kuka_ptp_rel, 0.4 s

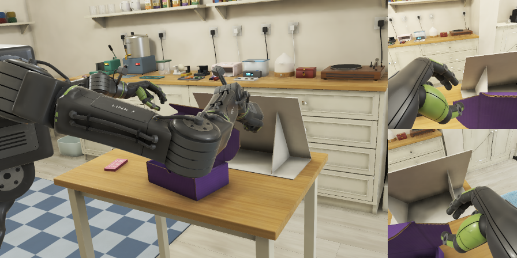R joints 59 47 -61 90 58 -39 73, 632 -164 1014, 20 69 -70, 96 -27 1, 31, tips 15 24 124, 23 70 125, 6 70 125, -10 40 66, -21 39 59. L joints 51 51 -60 119 8 -63 105, 572 167 1048, 55 -40 -74, -82 -44 -37, 31, tips 15 -24 124, 23 -71 125, 6 -70 125, -10 -40 66, -21 -39 59. Torso joints 473. Base. Camera -116 -925 1335, 58 76 -29, 78 -62 -8

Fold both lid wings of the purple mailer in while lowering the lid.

R: GRIP(31.6)
L: PTP_REL {A1 0.16, A2 2.38, A3 1.94, A4 -8.95, A5 18.74, A6 11.20, A7 -2.07}
